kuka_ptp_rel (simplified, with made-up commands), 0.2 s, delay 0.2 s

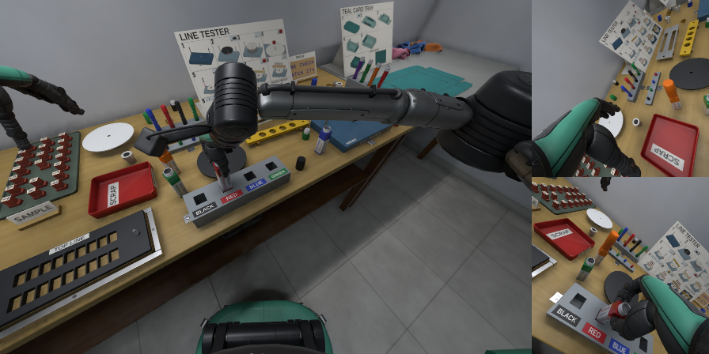R joints 101 22 -86 114 59 -76 64, 442 92 120, -2 -1 -100, 85 52 -2, 21, tips 15 28 124, 23 64 125, 7 64 125, -10 43 56, -22 42 51. L joints 79 94 -51 108 93 -68 5, 489 421 206, 0 0 -100, -98 19 0, 96, tips 15 12 123, 21 -106 124, 4 -106 125, -13 -107 122, -28 -104 102. Torso joints 186. Base. Camera 169 -2 424, 62 -2 -78, -3 -100 1

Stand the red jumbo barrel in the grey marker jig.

R: GRIP(6.4)
